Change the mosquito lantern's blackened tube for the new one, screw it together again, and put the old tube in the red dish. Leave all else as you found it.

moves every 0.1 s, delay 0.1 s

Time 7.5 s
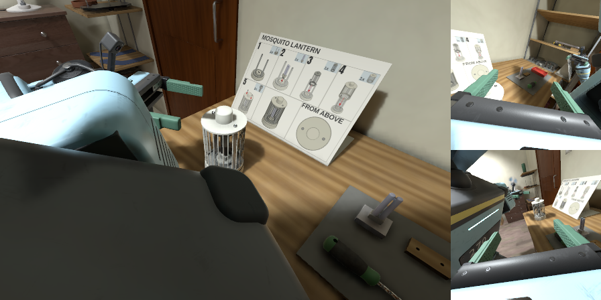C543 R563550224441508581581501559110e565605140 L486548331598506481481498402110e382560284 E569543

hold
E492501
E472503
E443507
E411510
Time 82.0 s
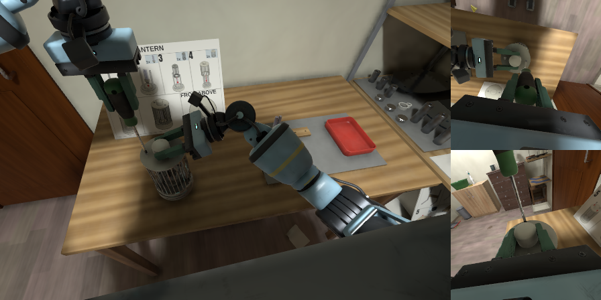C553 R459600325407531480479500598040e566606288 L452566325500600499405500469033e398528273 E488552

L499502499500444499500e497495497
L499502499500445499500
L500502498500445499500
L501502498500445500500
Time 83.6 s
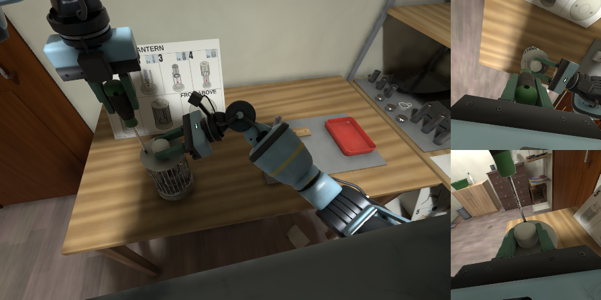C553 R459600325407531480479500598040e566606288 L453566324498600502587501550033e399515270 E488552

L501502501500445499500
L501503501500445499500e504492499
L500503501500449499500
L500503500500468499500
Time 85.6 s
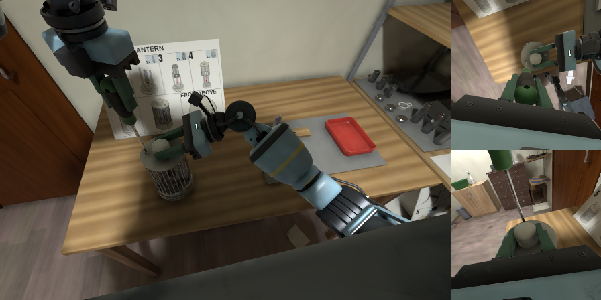C553 R459600325407531480479500598040e566606288 L452564324501600501588500452032e397521270 E488552

L500500500500554500500
L499500501499555500500
L499500501499555500500e500504501
L500500501500554500500
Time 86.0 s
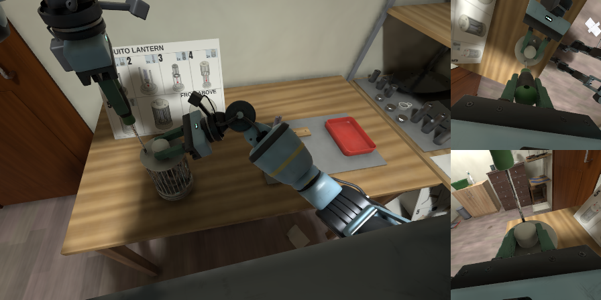C553 R459600325407531480479500598040e566606288 L452564324502600500523500403032e397523271 E488552

L500500501500554500500
L500500501500554500500
L501500501500554500500
L500500500500554501500
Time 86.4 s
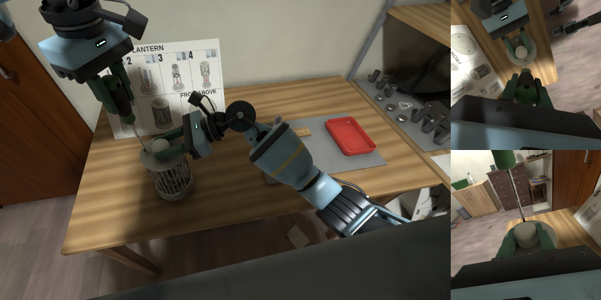C553 R459600325407531480479500598040e566606288 L452564324502600499444500417032e398526272 E488552

L500500501500554501500
L501500501499554500500e503501502
L501501500499550500500
L501504500500532500500
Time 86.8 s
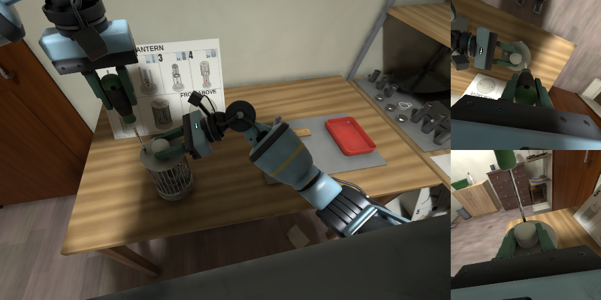C553 R459600325407531480479500598040e566606288 L452564325501600498401500485032e399528273 E488552

L500508500500507500500e498497498
L500505500500479500500e498489496
L500502499501456500500e497492496
L500502499500447500500
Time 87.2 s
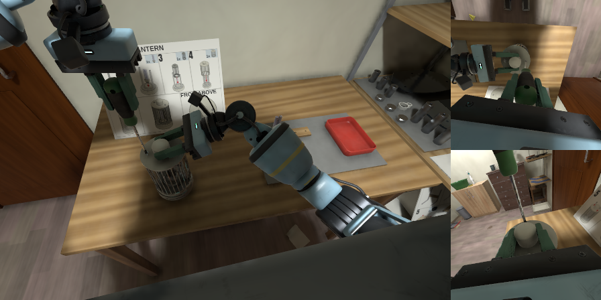C553 R459600325407531480479500598040e566606289 L452566325500600499402500480033e398525273 E488552

L499502499500445499500
L499502499500445499500e497493496
L500502499500445499500
L500502499500446499500
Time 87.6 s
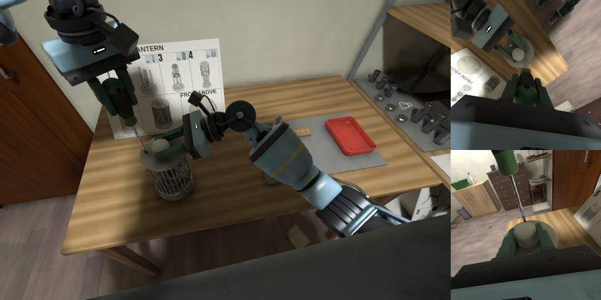C553 R459600325407531480479500598040e566606288 L452566325501600500449500414033e397523271 E488552

L500502498500446499500
L501502498499446499500e499494498
L501502499499445499500
L501503499499445499500
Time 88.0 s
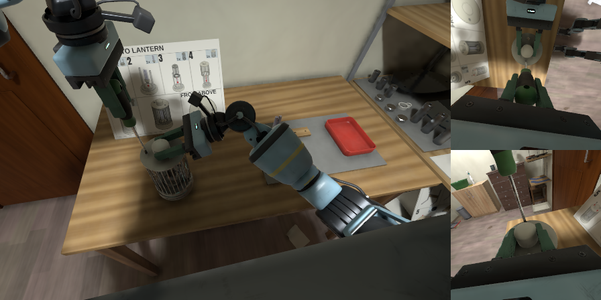C553 R459600325407531480479500598040e566606288 L452566324501600501529501404033e397520270 E488552

L502503499499446499500e503492499
L502503499499446499500
L502503499500446499500
L502503499500446499500
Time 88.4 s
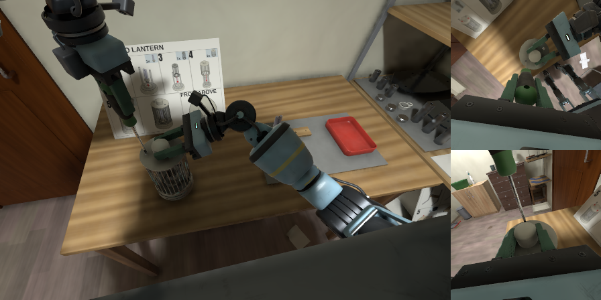C553 R459599325407531480479500598040e566606288 L452565324500600502591501458032e398515269 E488552

L502503500499446499500
L502503500499447499500
L501503500500447499500
L501503500500447499500
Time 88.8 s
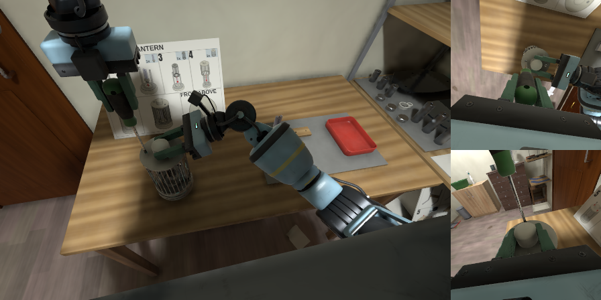C553 R459599325407531480479500598040e566606288 L453565324499600502593501538032e399512268 E488552

L501503500500446499500
L501503501500446499500
L501503501500448499500
L501503501500467499500
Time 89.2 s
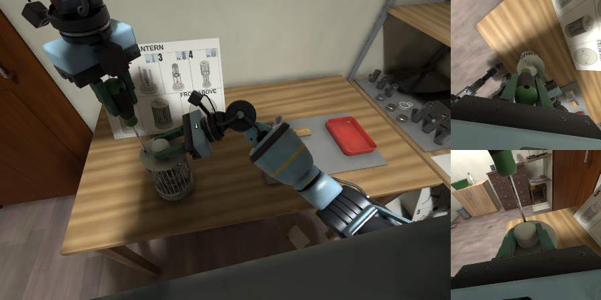C553 R459599325407531480479500598040e566606288 L453565324498600501535500594032e401509268 E488552

L500503500500488499500
hold
hold
L501498500499507499500
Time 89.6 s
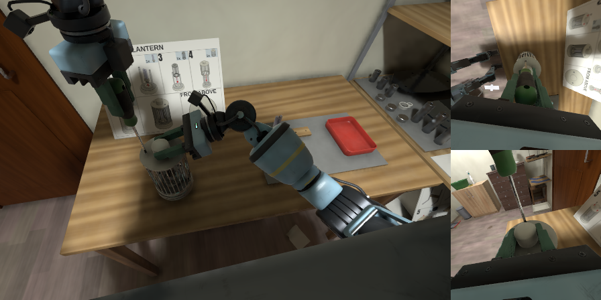C553 R459599325407531480479500598040e566606288 L453565324498600501516499599032e401509268 E488552

L501493500499517500500e500498499
L501493500500533500500e499500500
L500497499500547499500e496506501
L499501499499553500500
